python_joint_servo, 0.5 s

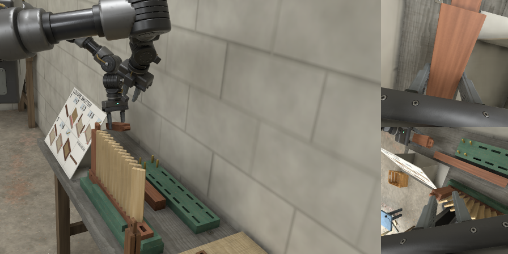R joints 106 19 -108 109 -42 12 -42, 470 15 408, -6 51 -86, 73 -57 -38, 30. L joints 76 55 -113 88 -46 0 -134, 493 403 139, 7 -20 -98, -97 -23 -3, 50. Torso joints 918. Base. Camera 214 -1238 790, 34 87 -35, 94 -33 10
right.servo_j([1.847, 0.325, -1.889, 1.907, -0.726, 0.208, -0.731])
right.gripper.move(0.030)
left.servo_j([1.325, 0.952, -1.966, 1.539, -0.799, 0.005, -2.340])
left.gripper.move(0.050)
torso.move(0.918)
base.move(0.000, 0.000, 0.000)

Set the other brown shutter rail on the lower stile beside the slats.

right.servo_j([1.705, 0.370, -1.875, 1.684, -0.675, 0.196, -0.497])
left.servo_j([1.297, 0.943, -1.810, 1.679, -0.662, 0.072, -2.171])
left.gripper.move(0.037)
